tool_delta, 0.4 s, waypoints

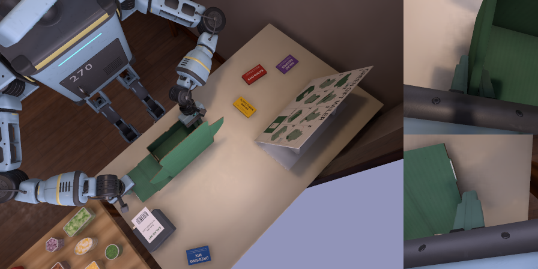R -401 1022 90, 0 100 0, -74 -1 -68, 0. L -88 1020 367, 34 86 -38, -74 -1 -67, 10. Base. Camera 1049, -8 95 31, 100 9 0

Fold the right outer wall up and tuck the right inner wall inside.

R499486495507500501500 L498501506500502499499
